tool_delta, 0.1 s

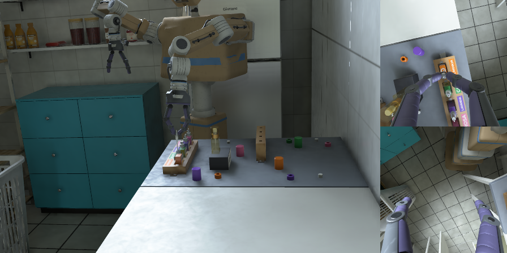R -371 274 2080, 0 100 0, 78 0 -62, 126, tips 0 -74 146, 0 74 147. L -80 430 1482, -12 96 -26, -94 -2 34, 8, tips 0 13 146, 0 -12 146. Base. Camera 581, -2 27 96, 100 7 0

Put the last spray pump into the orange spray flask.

R500500500500500500500t500500500i500500500 L494499518498499499492t500497499i500505498
